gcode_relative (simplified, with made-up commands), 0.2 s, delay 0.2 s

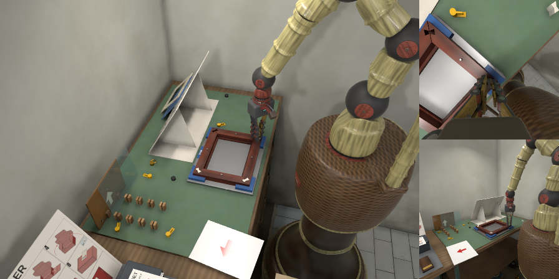R 333 -174 64, 0 -1 -100, -91 -41 0, 10. Base. Camera 576 845 1035, -3 -72 -69, -100 7 -3

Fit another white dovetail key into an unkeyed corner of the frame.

G91 G1 X0.0 Y0.0 Z0.0 A0.0 B0.0 C0.0 S25.1
